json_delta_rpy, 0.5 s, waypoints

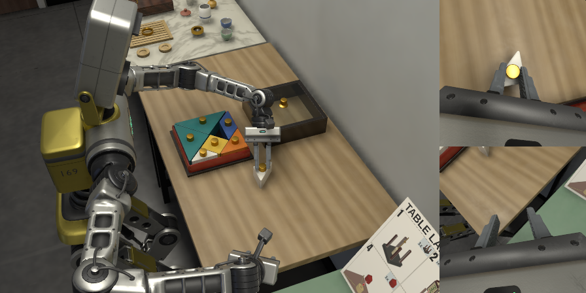R 365 -410 157, 35 61 -71, 87 -50 0, 51. L 485 -23 60, -16 -62 -77, -97 25 0, 23. Base. Camera 170 -1044 1192, 13 70 -70, 98 -22 -4

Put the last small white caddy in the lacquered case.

{"right": {"position": {"x": 0.0, "y": 0.6, "z": -0.2}}, "left": {"position": {"x": -2.7, "y": 2.4, "z": 25.0}, "rotation": {"roll": -0.1, "pitch": -0.2, "yaw": 0.3}, "grip": 0.09}, "base": {"forward": -0.1, "left": 0.0, "turn_left": 0.0}}
